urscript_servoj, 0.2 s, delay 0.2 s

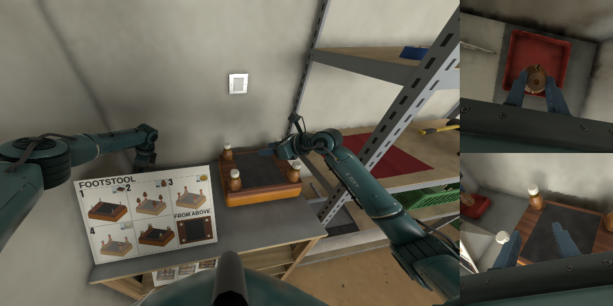R joints 37 34 -27 103 -121 64 -10, 577 -138 282, 59 57 -57, 70 -72 0, 52. L joints 85 29 -113 46 84 -79 -60, 591 389 139, -7 38 -92, 99 16 -1, 30. Torso joints 496. Base. Head 0 39. Camera 115 0 635, 78 0 -63, 0 -100 0
servoj([0.6432, 0.5966, -0.4745, 1.7951, -2.1127, 1.1102, -0.1732]) # right
rq_move(136) # right
servoj([1.4761, 0.5043, -1.9783, 0.8001, 1.4683, -1.3804, -1.0457]) # left
rq_move(186) # left
set_torso([0.496])
set_base([0.000, 0.000, 0.0000])
set_head([0.0009, 0.6806])

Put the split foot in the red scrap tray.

servoj([1.4639, 0.5029, -1.9759, 0.7764, 1.4645, -1.3675, -1.0619]) # left
rq_move(218) # left
set_base([0.000, 0.000, -0.0001])
set_head([0.0034, 0.6800])
